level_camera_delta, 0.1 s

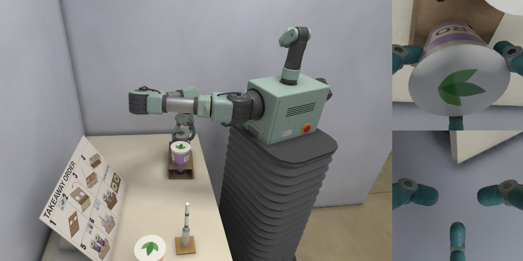R 165 732 1321, -57 76 31, -65 -64 40, 45, tips 0 -30 132, 26 15 133, -27 15 133. L -38 745 1148, -16 99 3, -60 -8 -80, 81, tips 0 50 147, 39 -26 147, -40 -26 147. Base. Camera 1677, 3 52 85, 100 -5 0

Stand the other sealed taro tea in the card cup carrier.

R500500500500500500501t500499499i500500500m501500500 L501502500500500500498t500501500i501500500m499500500 B500500500
